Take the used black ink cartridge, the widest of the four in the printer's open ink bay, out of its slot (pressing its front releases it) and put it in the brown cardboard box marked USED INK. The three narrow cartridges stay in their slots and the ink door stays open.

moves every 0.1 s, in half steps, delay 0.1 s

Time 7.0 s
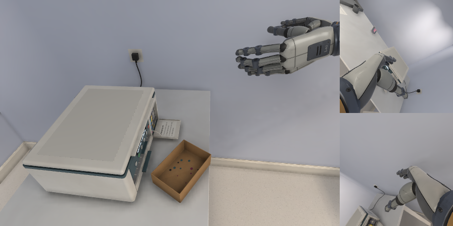C541 R615577457402518505505498600096t515488623i521606624m504606625r487607622l472604602e704623428 L548548363440518578575480563096t515512623i521394624m504394625r487393622l472396602e587582295

hold
Lm500502500
Li498500500m500519499r500511501l500502501
Li496500500m500544485r500542494l502524507
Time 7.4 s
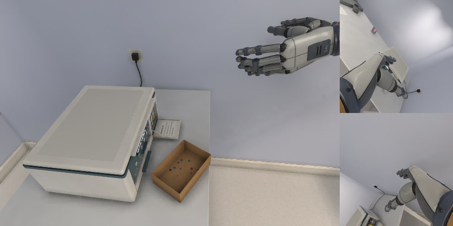C541 R615577457402518505505498600096t515488623i521606624m504606625r487607622l472604602e704623428 L548548363440518578575480563096t515512623i521394624m504400625r487396622l472396603e587582295

Li495500500m502554462r502563467l506554496
Lm502539457r503549448l507560468
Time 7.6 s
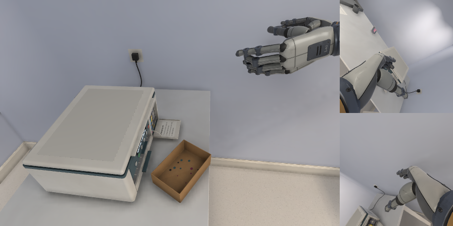C541 R615577457402518505505498600096t515488623i521606624m504606625r487607622l472604602e704623428 L548548363440518578575480563080t515512623i517394624m504440608r488439612l474425609e587582295

Li498500500m502516470l505537455
Lr501503481l501510466
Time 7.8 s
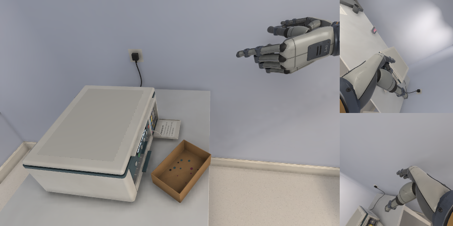C541 R615577457402518505505498600096t515488623i521606624m504606625r487607622l472604602e704623428 L548548363440518578575480563072t515512623i516396624m506456581r490460574l479462576e587582295

Lm500501494
Lt500499500i500501500m500500496r500500495l500499494
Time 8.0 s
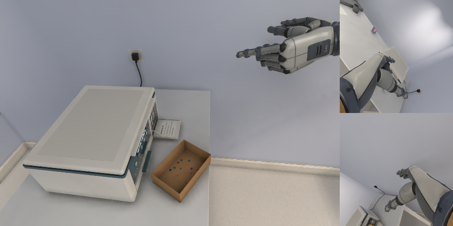C541 R615577457402518505505498600096t515488623i521606624m504606625r487607622l472604602e704623428 L548548363440518578575480563072t515512623i515395624m506456577r490461570l478462563e587582295

L485512502495504503500t500488501i500511501m500500497r500499496
L460532503486508509500t500485501i500513501
